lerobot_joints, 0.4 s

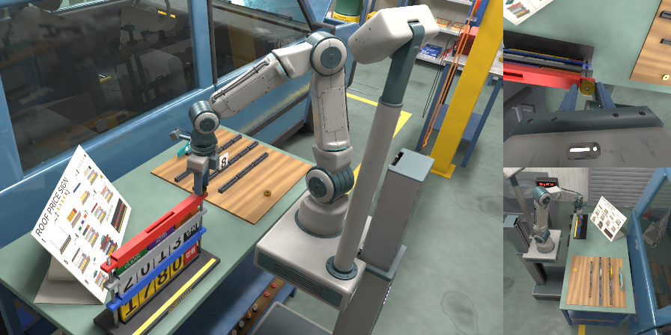R joints 15 10 60 120 -11 56 -144, 352 244 1130, 0 0 -100, 24 -97 0, 37. Torso joints 599. Base. Camera -256 1067 1905, 40 -72 -56, -84 -53 9
{"j1.pos": 14.6, "j2.pos": 9.8, "j3.pos": 59.5, "j4.pos": 119.9, "j5.pos": -10.5, "j6.pos": 55.6, "j7.pos": -143.5, "grip.pos": 34, "t1.pos": 599.1, "forward.pos": 0.0, "left.pos": 0.0, "turn_left.pos": 0.0}

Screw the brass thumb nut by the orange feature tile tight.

{"j1.pos": 12.7, "j2.pos": 9.4, "j3.pos": 57.4, "j4.pos": 119.8, "j5.pos": -9.8, "j6.pos": 55.5, "j7.pos": -133.3, "grip.pos": 0, "t1.pos": 599.0, "forward.pos": 0.0, "left.pos": 0.0, "turn_left.pos": 0.0}
